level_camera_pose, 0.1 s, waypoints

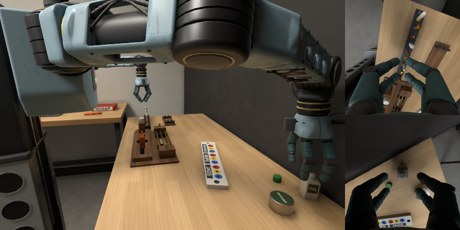R 326 225 369, 9 100 -1, -29 1 -96, 58, tips 19 -37 132, 19 37 131, -19 37 131, -19 -37 131. L -180 159 1009, 0 100 0, 90 0 44, 10, tips 19 13 131, 19 -13 130, -19 -13 131, -19 13 131. Base. Camera 309, 0 25 97, 100 1 0
R582556342509600499471501404058t500500500i500500500m500500500r500500500 L455540502500600500590500544010t500500500i500500500m500500500r500500500 B500500500

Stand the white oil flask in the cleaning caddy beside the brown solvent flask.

R582556341511599498469501405057i500501500m500501500 L456540502499600500590501543009i500501500
